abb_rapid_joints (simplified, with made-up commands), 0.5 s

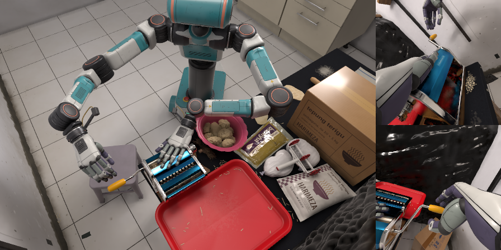R joints 109 37 -57 54 111 -58 -21, 839 -190 214, 11 54 -83, 80 45 40, 46, tips 15 18 122, 21 80 123, 4 78 123, -12 80 120, -28 82 106. L joints 108 32 -94 115 15 -67 82, 691 -27 61, 46 -11 -88, -83 29 -47, 26, tips 55 -104 74, 27 -140 92, 4 -150 97, -18 -141 93, -39 -120 81. Torso joints 20. Camera 1139 115 976, -55 -10 -83, -18 98 0
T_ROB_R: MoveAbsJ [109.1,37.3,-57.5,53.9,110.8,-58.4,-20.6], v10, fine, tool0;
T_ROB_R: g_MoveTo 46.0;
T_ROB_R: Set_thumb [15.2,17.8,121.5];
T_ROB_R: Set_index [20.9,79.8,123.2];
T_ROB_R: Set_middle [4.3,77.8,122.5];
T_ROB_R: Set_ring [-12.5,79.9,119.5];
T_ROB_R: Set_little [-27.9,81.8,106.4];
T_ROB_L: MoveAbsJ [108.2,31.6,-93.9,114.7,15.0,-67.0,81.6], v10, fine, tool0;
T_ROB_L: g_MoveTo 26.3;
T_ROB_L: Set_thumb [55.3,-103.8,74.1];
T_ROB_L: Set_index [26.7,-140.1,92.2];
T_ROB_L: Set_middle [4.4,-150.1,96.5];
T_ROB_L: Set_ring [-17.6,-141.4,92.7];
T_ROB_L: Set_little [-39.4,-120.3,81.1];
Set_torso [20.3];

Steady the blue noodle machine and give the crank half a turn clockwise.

T_ROB_R: MoveAbsJ [107.6,33.0,-57.8,53.9,103.9,-50.0,-33.4], v100, fine, tool0;
T_ROB_R: g_MoveTo 49.9;
T_ROB_R: Set_thumb [14.7,15.5,122.1];
T_ROB_R: Set_index [20.9,79.9,123.3];
T_ROB_R: Set_middle [4.3,79.7,123.3];
T_ROB_R: Set_ring [-12.5,79.7,119.5];
T_ROB_R: Set_little [-27.8,81.9,107.1];
T_ROB_L: MoveAbsJ [107.4,31.5,-94.5,112.1,20.7,-64.2,80.6], v50, fine, tool0;
T_ROB_L: g_MoveTo 11.3;
T_ROB_L: Set_thumb [55.4,-103.9,74.2];
T_ROB_L: Set_index [26.8,-140.1,92.2];
T_ROB_L: Set_middle [10.7,-121.7,118.9];
T_ROB_L: Set_ring [-17.4,-139.4,95.5];
T_ROB_L: Set_little [-42.5,-105.3,94.1];
Set_torso [19.1];
